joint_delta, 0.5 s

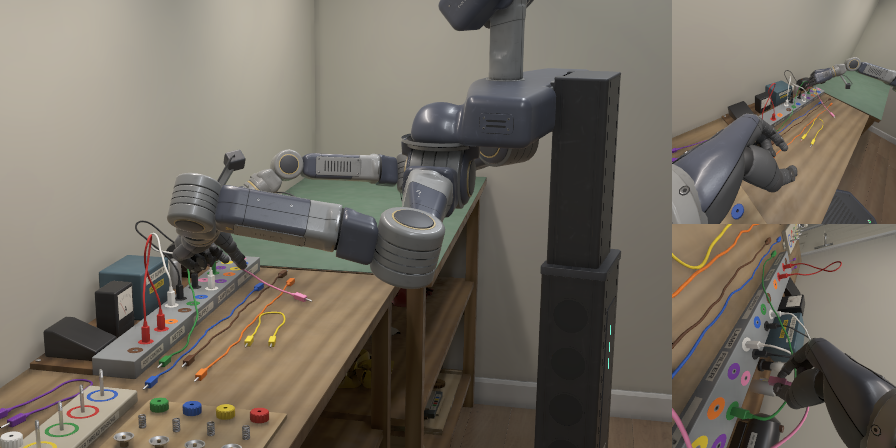R joints 27 69 -74 65 79 -42 -73, 688 -55 118, 66 -1 -75, 5 100 3, 0, tips 16 37 124, 17 57 125, 7 45 62, -10 43 56, -22 42 51. L joints 96 82 -76 74 135 -94 -21, 361 422 241, -24 -66 -71, -94 34 0, 14, tips 15 -26 124, 15 -67 125, 7 -44 74, -10 -40 66, -21 -39 59. Torso joints 592. Base. Camera -433 1779 681, 40 -89 -24, -91 -41 0

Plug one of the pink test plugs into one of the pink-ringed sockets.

R487430545435591536229501t503513496i501487495m500500500r500500500l500500500 L500500500500500500500499t500499500i500500500m500500499r500500499l501500499 B500500500
